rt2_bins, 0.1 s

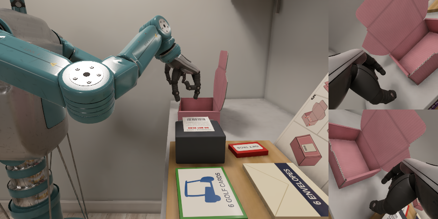R 587 -125 966, -1 -1 -100, 98 21 -1, 31, tips 15 15 124, 15 79 125, 6 43 74. L 625 200 966, 10 -4 -99, -93 34 -11, 27, tips 15 -17 124, 15 -76 125, 6 -44 75. Base. Camera 417 -763 1118, 14 95 -28, 99 -16 -4

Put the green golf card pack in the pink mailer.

0 128 128 128 128 128 128 160 128 128 128 128 128 128 128 128 128 128 128 128 128 128 128 182 128 128 128 128 128 128 128 128 128 128 128 128
